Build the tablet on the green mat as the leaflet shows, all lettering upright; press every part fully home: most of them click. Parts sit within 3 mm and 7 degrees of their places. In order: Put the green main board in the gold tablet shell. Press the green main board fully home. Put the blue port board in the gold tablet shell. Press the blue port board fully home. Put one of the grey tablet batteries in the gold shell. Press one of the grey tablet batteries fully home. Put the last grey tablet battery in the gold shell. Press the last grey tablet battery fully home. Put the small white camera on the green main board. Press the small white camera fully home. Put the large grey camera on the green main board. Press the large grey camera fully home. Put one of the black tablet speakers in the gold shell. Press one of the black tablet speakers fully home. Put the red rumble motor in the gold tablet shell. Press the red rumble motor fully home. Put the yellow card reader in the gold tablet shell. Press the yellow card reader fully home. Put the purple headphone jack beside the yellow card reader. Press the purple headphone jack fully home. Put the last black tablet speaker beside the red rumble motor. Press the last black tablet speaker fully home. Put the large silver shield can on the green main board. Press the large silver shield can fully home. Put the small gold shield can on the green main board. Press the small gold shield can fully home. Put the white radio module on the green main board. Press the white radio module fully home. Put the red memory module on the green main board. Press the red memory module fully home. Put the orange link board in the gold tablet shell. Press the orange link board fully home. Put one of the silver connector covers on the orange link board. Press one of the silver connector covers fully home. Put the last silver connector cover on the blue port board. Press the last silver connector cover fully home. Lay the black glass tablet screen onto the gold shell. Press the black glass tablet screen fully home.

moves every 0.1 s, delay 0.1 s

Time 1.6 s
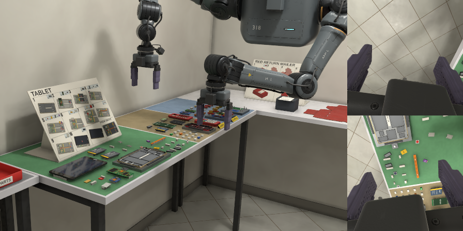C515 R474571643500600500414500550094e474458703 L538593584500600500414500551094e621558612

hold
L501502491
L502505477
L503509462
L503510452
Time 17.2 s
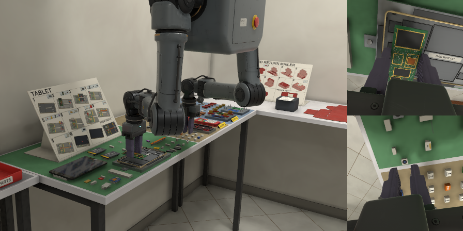C515 R521631686500600500413500550018e575569616 L467632609500600500550500586041e498571527

L501509501
L500506500
hold
hold
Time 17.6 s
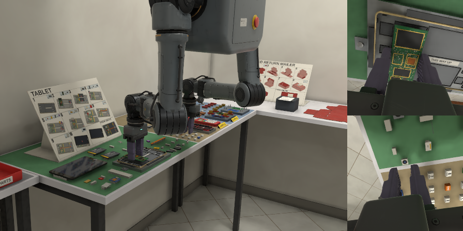C515 R521631686500600500413500550018e575569616 L467635611500600500550500586041e500571529

hold
L500503499
L501505499
L501505500
L500504501500500500504
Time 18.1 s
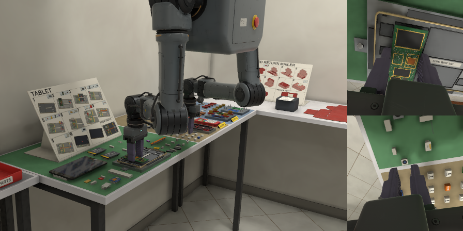C515 R521631686500600500413500550018e575569616 L468636610500600500550500586041e501571529

L499503501
hold
hold
hold
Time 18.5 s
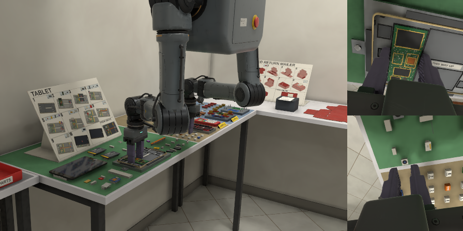C515 R521631686500600500413500550018e575569616 L468638611500600500550500586045e501571530

L500498499
L500496499500500500460
L500497500500500500460
L500499501500500500460
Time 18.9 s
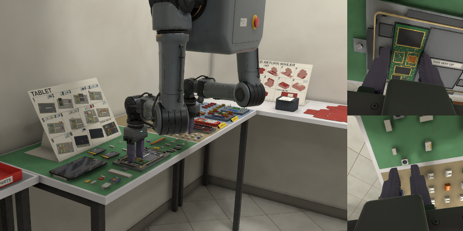C515 R521631686500600500413500550018e575569616 L468636610500600500550500586045e501571529

hold
L500500500500500500460
hold
hold
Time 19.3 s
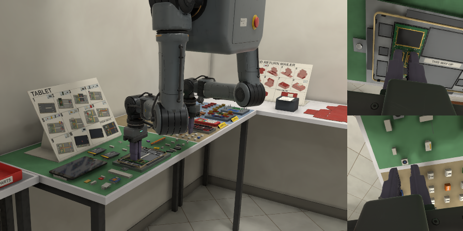C515 R521631686500600500413500550018e575569616 L468636611500600500550500586004e501571529

hold
hold
L501504499
L502508498
L502509497
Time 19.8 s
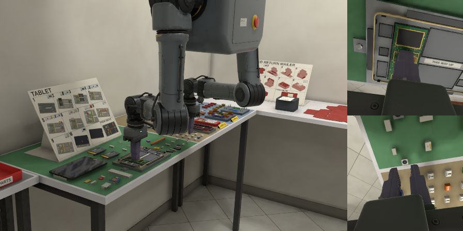C515 R521631686500600500413500550018e575569616 L468637610500600500550500586000e501571529

L503513496
L504517495
L505519494
L505520494
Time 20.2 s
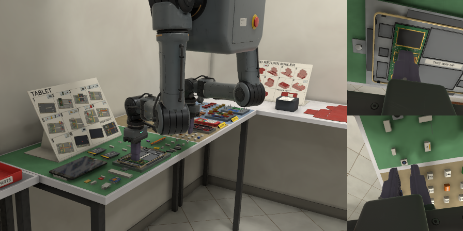C515 R520631686500600500413500550018e575568616 L468637610500600501550499586000e502571529

hold
hold
L503510497
L500499499498501500537
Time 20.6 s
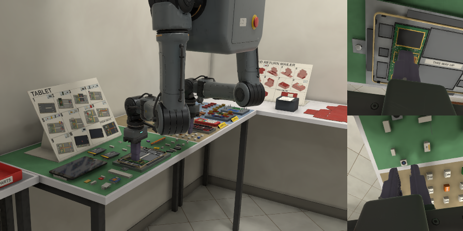C515 R520631686500600500413500550018e575569617 L468637610500600501550499586000e502571529

L498489494499507500500
L495481488500514500500
L492486477500523500500
L491495470500531500500
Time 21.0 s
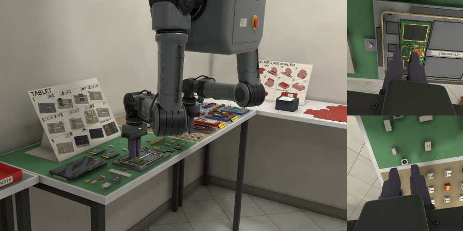C515 R521631686500600500413500550018e574569616 L466632605500600500567500574027e500571523

L491500467500534500500
L490500467500534500500
L489499467500535500500
L489499467500535500500
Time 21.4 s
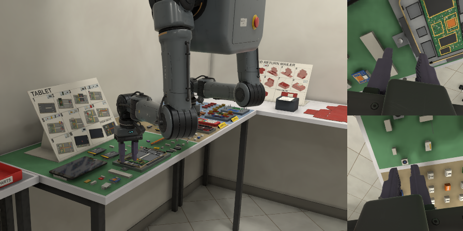C515 R521631686500600500413500550018e574569616 L462631592500600500593500536037e506570515

L490500467500534500500
L490500467500534500500
L490500467500534500500
L490499469500533500500
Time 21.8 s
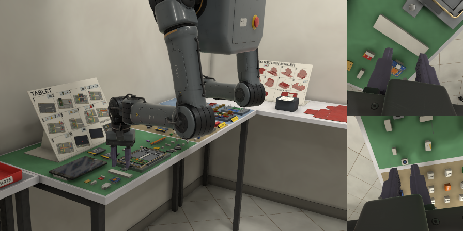C515 R521631686500600500413500550018e575569616 L457631577500600500599500484037e517567511

L492499476500526500500
L495500483500518500500
L497501491500510500500
L499500497
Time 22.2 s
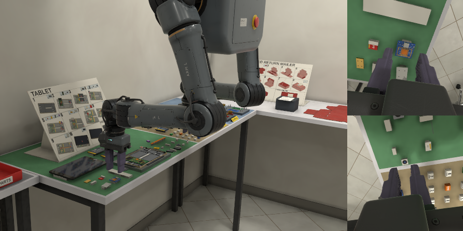C515 R521631686500600500413500550018e575569616 L454631567501600501587500451037e525565513

hold
hold
L500510501499500500500
L500520501
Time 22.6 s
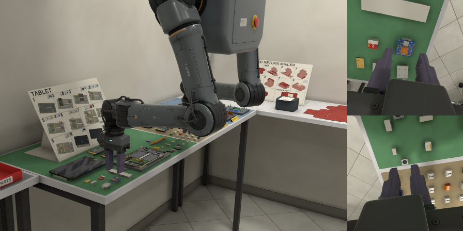C515 R521631686500600500413500550018e575569616 L454633567500600500587500450037e524566512

L500521500
L501516500
L501508501
L500502501
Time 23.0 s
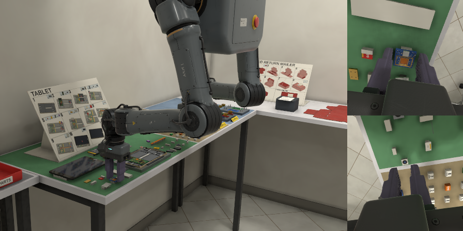C515 R521631686500600500413500550018e575569616 L454639567501600500587499450037e521566511

hold
L500500500500500500490
hold
hold
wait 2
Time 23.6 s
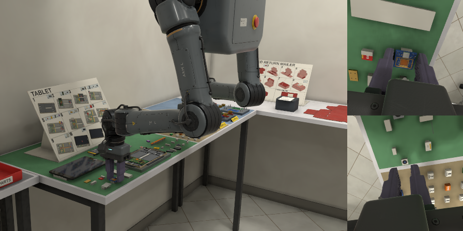C515 R521631686500600500413500550018e575569616 L454639568500600500587499450030e521566510

hold
L500499500
L500490500
L501482503
L508482518
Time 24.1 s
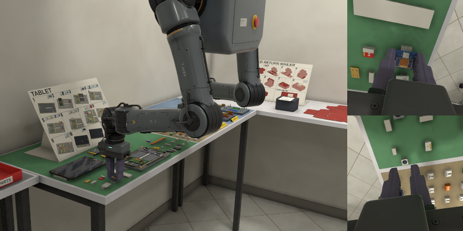C515 R521631686500600500413500550018e575569616 L454636568500600500587499450029e522566511

L515486535
L518492546
L520497550
L521499551
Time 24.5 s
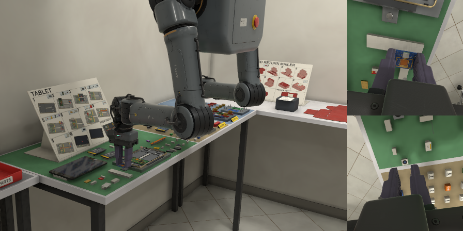C515 R521631686500600500413500550018e575569616 L462631587500600499587500450029e512568512

L521500551
L521500551
L521499551
L521499552
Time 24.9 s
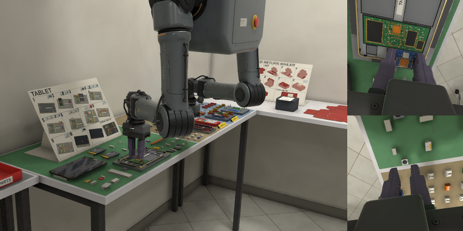C515 R521631686500600500413500550018e575569616 L470631606500600499587499450029e504571520

L521500551
L521500550
L519500547
L514501535
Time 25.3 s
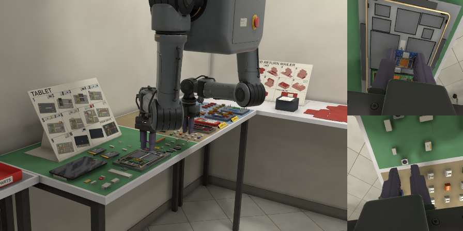C515 R521631686500600500413500550018e575569616 L480631628500600499587499450029e497571538

L509504522
L505509509
L501510502
L500506500
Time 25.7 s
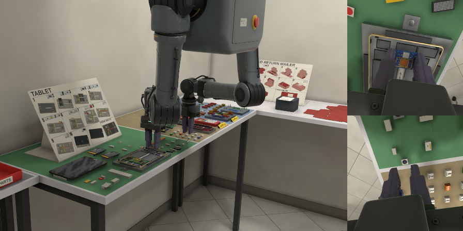C515 R521631686500600500413500550018e575569616 L483634637500600499587499450029e496570548

hold
hold
L501503500
L501506499500500501500
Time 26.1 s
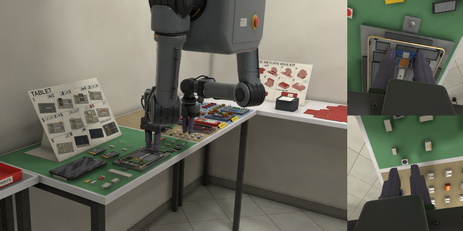C515 R521631686500600500413500550018e575569616 L483635637501600500587499450029e496570548

L501506500
L500505500500500500504
hold
L500501500
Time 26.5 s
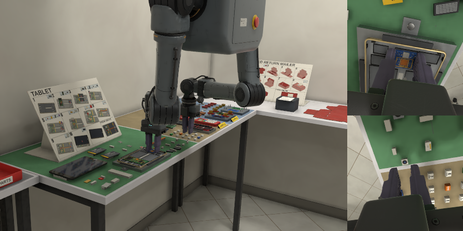C515 R521631686500600500413500550018e575569616 L483638637500600500587500450029e496570548

hold
L499500499
L497497496
L496495493
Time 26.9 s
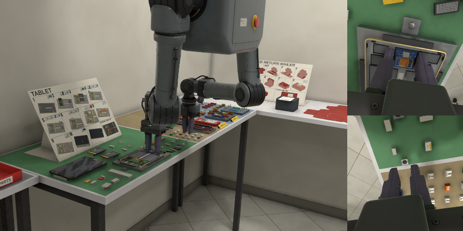C515 R521631686500600500413500550018e575569616 L483637636500600500587500450033e496570548

L497497494
hold
L500500500
L500500500500500500467
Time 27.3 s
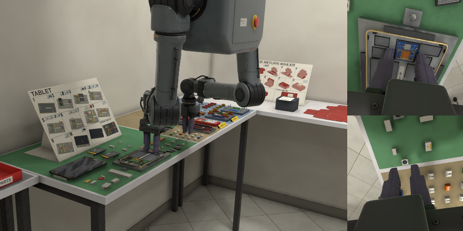C515 R521631686500600500413500550018e575569616 L482636635500600500587500450033e496570546

hold
hold
hold
hold
hold
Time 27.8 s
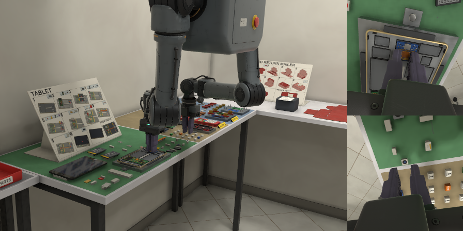C515 R521631686500600500413500550018e575569616 L482636635500600500587500450000e496570546

hold
hold
hold
L500504499
L501508499
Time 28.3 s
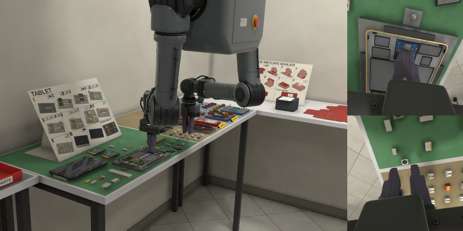C515 R521631686500600500413500550018e575569616 L482636635500600500587500450000e496570546

L501509498
L502512496
L502515495
L502518493
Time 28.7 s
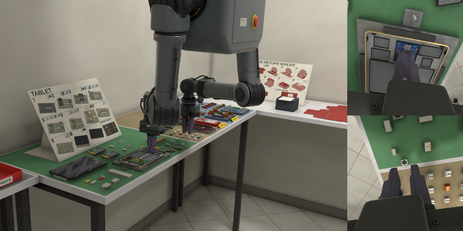C515 R520631686500600500413500550018e575568616 L482637635500600501587500450000e496570545

L503519493
hold
hold
L501508497498500500540
L499497499498499500540
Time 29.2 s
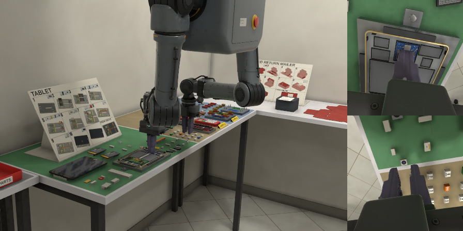C515 R520631686500600500413500550018e575569616 L482637635500600501587501450000e496570545

L491488498499491500540
L480482498500481500540
L470488496500472500540
L465495494500466501540
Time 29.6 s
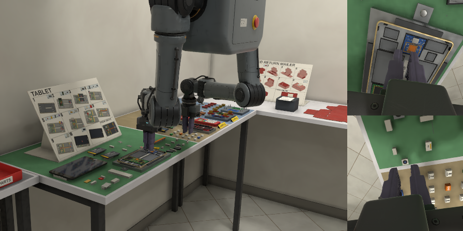C515 R521631686500600500413500550018e575569616 L478633634500600500593500463018e496570545

L463498493500463501540
L463499493500462500532
L464499493500463500500
L463499493500463501500
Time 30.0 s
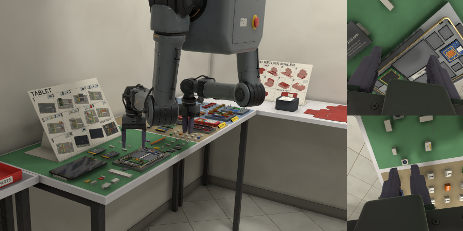C515 R521631686500600500413500550018e575569616 L462632631500600500599500517076e493570546

L462500493500463501500
L464500494500465500500
L471499495500472500500
L480499496499480501500
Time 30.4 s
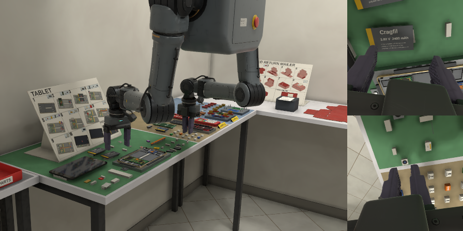C515 R521631686500600500413500550018e575569616 L446631628500600500574500567079e489569550

L490500498499489501500
hold
hold
hold
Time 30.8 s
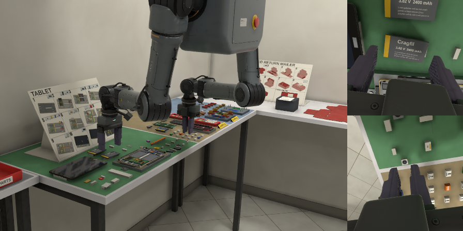C515 R521631686500600500413500550018e575569616 L440631627500600499560501580079e487568552

L500509500501500500500e505499506
L500518500501500499500e508499509
L501519500
L500515499
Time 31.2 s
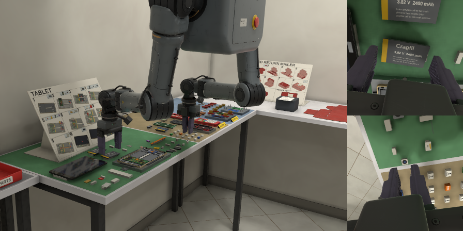C515 R521631686500600500413500550018e575569616 L440637627501600500560500580079e489568555

L500508499
L500503500
hold
L500500500500500500491
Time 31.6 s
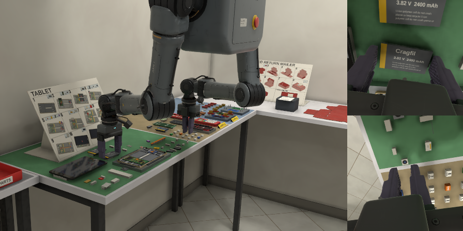C515 R521631686500600500413500550018e575569616 L440639627500600500560500580079e490567555

hold
hold
hold
hold
hold
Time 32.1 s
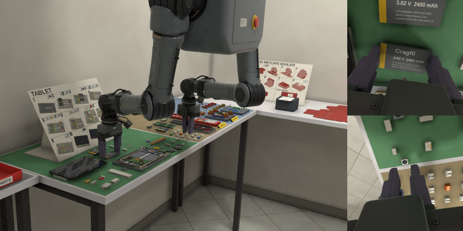C515 R521631686500600500413500550018e575569616 L440639627500600500560500580072e490567555

L500499500500500500497
L500492500
L502485500
L514483498500499500500
L529484495500497500500
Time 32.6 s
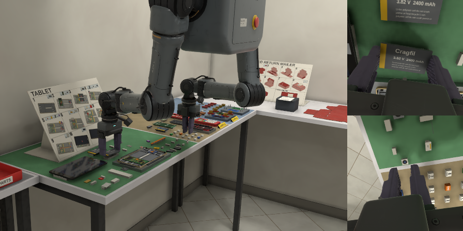C515 R521631686500600500413500550018e575569616 L441636627500600500560500580071e489568554

L541491493500497500500
L546497493500497500500
L547500493500497500500
L547500493500496500500
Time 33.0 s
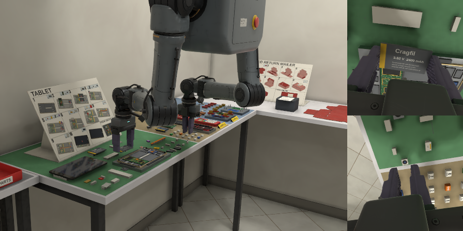C515 R521631686500600500413500550018e574569616 L457631624500600500556500583071e493570544

L546500493500496500500
L542500493500497499500
L530502495
L517505498500499500500
